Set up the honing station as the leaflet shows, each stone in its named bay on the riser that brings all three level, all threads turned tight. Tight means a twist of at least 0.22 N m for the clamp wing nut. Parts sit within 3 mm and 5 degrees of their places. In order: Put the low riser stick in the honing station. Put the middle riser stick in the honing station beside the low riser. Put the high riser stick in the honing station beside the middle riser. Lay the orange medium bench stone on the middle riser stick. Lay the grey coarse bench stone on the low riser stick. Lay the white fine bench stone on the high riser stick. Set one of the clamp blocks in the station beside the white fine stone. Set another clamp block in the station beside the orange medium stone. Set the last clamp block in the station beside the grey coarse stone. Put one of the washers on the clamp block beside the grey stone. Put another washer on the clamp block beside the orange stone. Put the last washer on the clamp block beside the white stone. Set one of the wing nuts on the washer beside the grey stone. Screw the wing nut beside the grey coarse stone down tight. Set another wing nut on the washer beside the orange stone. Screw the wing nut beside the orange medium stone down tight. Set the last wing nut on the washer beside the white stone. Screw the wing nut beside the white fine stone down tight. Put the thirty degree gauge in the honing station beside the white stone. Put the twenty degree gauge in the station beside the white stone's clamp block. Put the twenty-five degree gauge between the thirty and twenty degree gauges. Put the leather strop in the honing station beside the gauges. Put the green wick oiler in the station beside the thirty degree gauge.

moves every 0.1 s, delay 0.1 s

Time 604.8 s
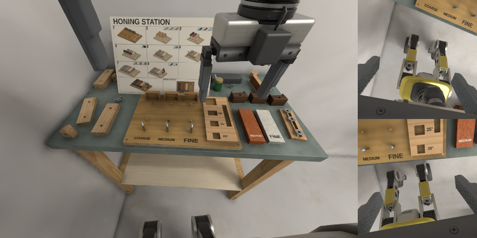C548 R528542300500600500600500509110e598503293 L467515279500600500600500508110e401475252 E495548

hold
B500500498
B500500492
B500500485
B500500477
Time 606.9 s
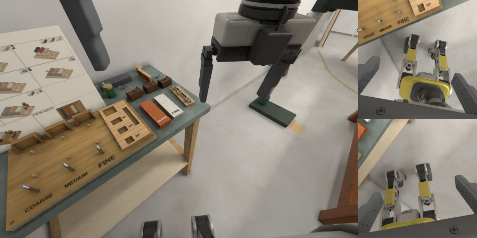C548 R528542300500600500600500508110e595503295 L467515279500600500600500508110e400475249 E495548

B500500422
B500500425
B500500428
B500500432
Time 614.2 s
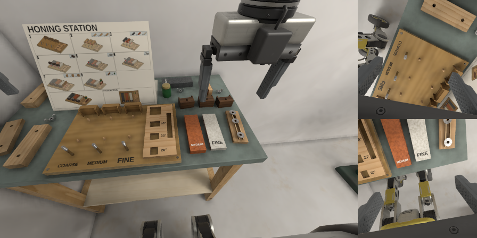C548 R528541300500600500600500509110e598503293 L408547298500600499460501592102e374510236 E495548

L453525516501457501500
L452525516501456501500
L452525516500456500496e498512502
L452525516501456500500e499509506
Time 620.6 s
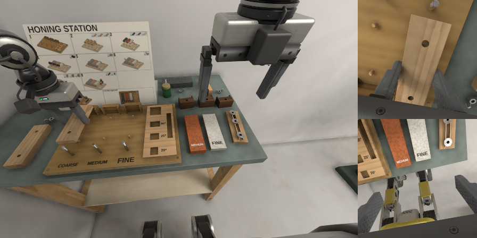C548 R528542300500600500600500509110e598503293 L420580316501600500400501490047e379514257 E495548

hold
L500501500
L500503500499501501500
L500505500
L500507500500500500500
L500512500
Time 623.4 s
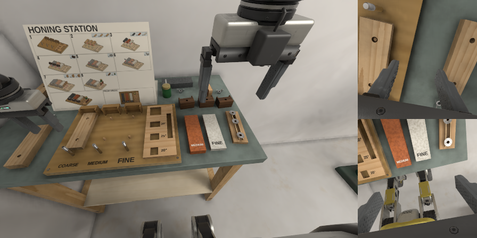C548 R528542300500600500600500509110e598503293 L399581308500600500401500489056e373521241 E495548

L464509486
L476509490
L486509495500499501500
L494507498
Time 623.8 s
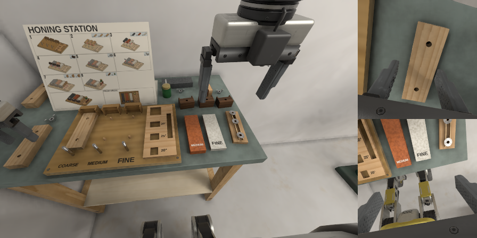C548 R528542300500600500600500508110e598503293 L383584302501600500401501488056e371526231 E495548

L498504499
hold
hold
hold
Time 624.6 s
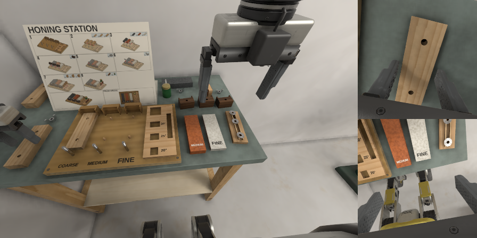C548 R528542300500600500600500508110e598503293 L382589304500600500401500487056e371526232 E495548

L500514500
hold
hold
L500500500500500500460
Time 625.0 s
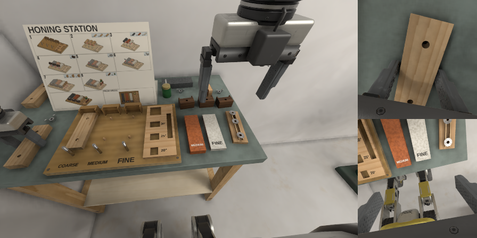C548 R528542300500600500600500509110e598503293 L381594304500600500401500487056e371526233 E495548

L500500500500500500460
L500500500500500500460
L500500500500500500490
L500500500500500500490
L500500500500500500490
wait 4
L500492500
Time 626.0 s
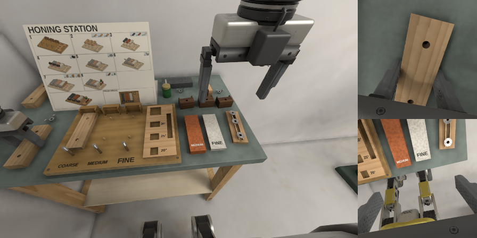C548 R528542300500600500600500509110e598503293 L381594304500600500401500487047e371526233 E495548

L500483500
L501472500
L503465501
L516465504
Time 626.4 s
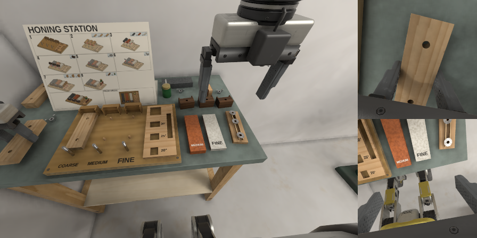C548 R528542300500600500600500508110e598503293 L382585304500600500401500487047e371526232 E495548

L532471508
L546482512500501500500
L555493514e507484530
L559498514500501500500e510483535
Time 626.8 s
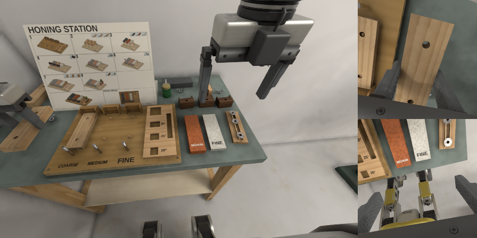C548 R528542300500600500600500508110e598503293 L398574308500600500401500488047e372522238 E495548

L560499514500501500500e514483539
L560501514500501499500e518483541
L558501515500501499500
L551505513500501499500
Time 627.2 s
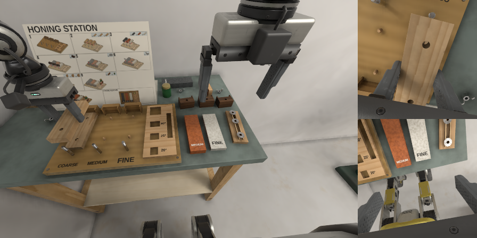C548 R528541300500600500600500509110e597503293 L424574314499600500401499489047e378514255 E495548

L541509510500501499500
L525511506
L512512503
L504508501
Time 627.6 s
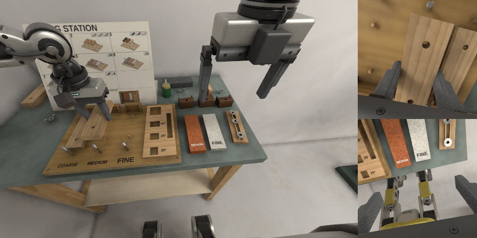C548 R528541300500600500600500509110e597503293 L439578318500600500400500490047e387512269 E495548

hold
hold
L500501501
L500502502
L500504501500501501500
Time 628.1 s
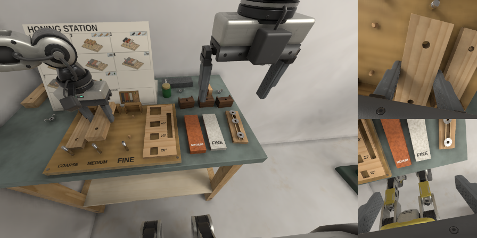C548 R528541300500600500600500509110e598503293 L440580318500600500400500490047e387513270 E495548

L500507500
L500512500
L500516500
L500514500
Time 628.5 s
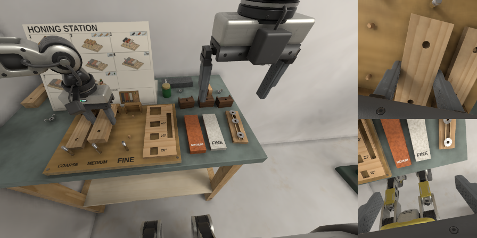C548 R528541300500600500600500508110e598503293 L440584318500600500400500491047e388514271 E495548

L499511500
L500508500
L500507500
L500504500
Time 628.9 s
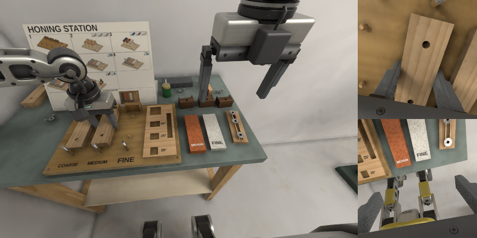C548 R528541300500600500600500508110e598503293 L440589318500600500400500491047e388516272 E495548

hold
L500501500
hold
L500501500500500500510
L500501500500500500509
hold
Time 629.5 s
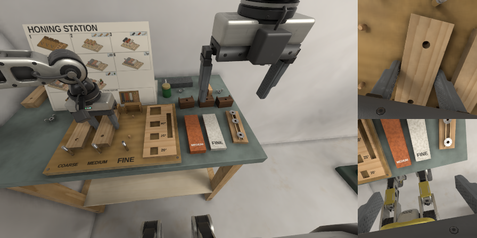C548 R528541300500600500600500509110e598503293 L440590318500600500400500491057e388516272 E495548

hold
L500497500
L500483500e500490497
L500467500e499484494
L500462500e499485494
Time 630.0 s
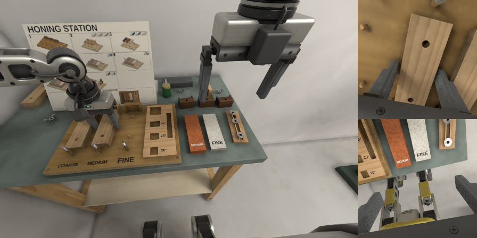C548 R528541300500600500600500508110e598503293 L440587318500600500400500491056e388515271 E495548

L500465500e500487495
L500474500
L500483500
L500492500
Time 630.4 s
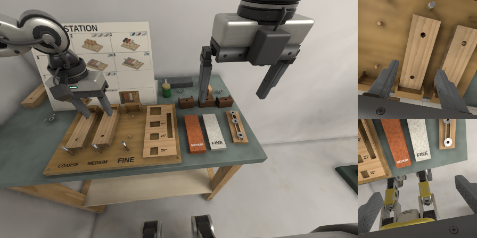C548 R528542300500600500600500508110e598503293 L440572318500600500400500491056e388509269 E495548

hold
hold
B500500499
B500500489
B500500472
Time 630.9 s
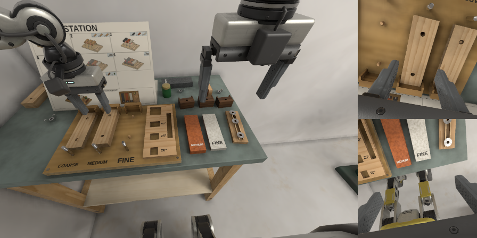C548 R528542300500600500600500508110e598503293 L440570318500600500400500491056e388508269 E495548

R501500500 B500500455
B500500445
R501500500 L501500501 B500500442
B500500447
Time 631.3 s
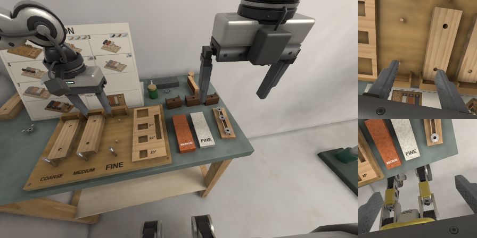C548 R528542300500600500600500508110e598503293 L440570318500600500400500491056e388508269 E495548

B500500460
B500500478
L499500499
R499500500 L498500499
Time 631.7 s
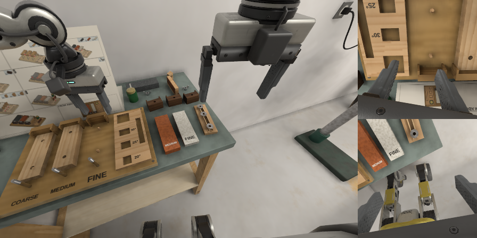C548 R528542300500600500600500509110e598503293 L440570319500600500400500491056e388508269 E495548

R499500500
hold
hold
L490500499501499500500
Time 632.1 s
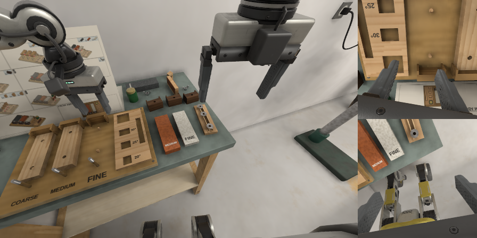C548 R528542300500600500600500508110e598503293 L440570318500600500400500491056e388509269 E495548

L479501497503499500503
L467501495504498500500
L459501495505497501503
L455502495505497501500
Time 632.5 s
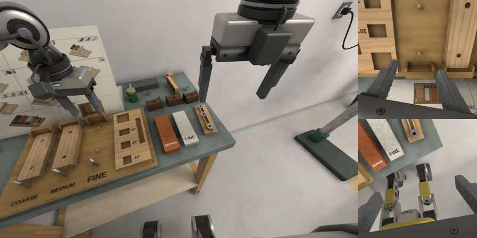C548 R528542300500600500600500508110e598503293 L431570317500600504401500489059e383511262 E495548

L454502494505497501500
L454502494506497501500
L454501494506497501504
L454501495505497501500
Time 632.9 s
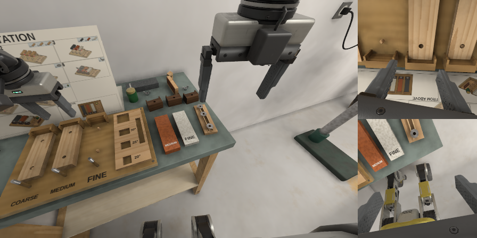C548 R528542300500600500600500509110e598503293 L411571315498599512401500485060e375518246 E495548

L454501495505497502500
L455502494506497502500
L454502494506497501504
L454501494505497501500
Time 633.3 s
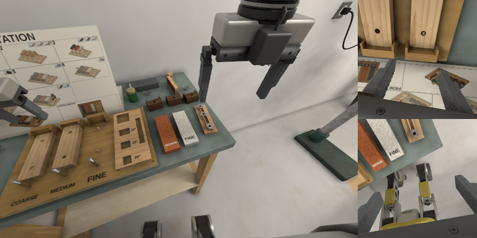C548 R528542300500600500600500508110e598503293 L391571312496598521402500480064e371525232 E495548

L454501494505497502500
L454501495506497502500
L454501495506497502504
L454501494505497501500
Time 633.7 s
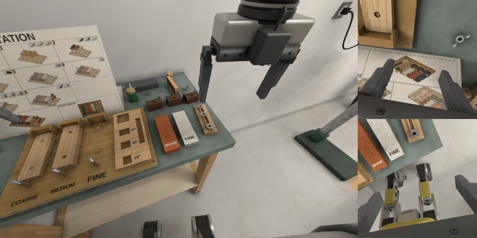C548 R528542300500600500600500508110e598503293 L370572310493596528403500476068e371529222 E495548

L454501494505497501500e502508490
L454501494506497502500e502507493
L454501494506496502504e501505495
L454501495505496502500e501502498
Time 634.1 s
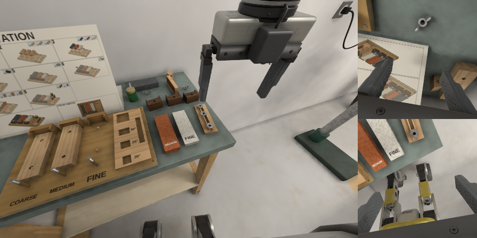C548 R528541300500600500600500509110e598503293 L349572307490593536404501472072e372532218 E495548

L454503497505497502500
L454504507505498502500
L457509515504498502504
L470515523502498502500
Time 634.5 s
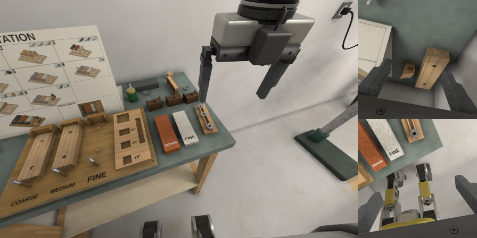C548 R528542300500600500600500509110e598503293 L329574307486589542405501467076e371531220 E495548

L484520524
L493520517
L498516507
L500509501
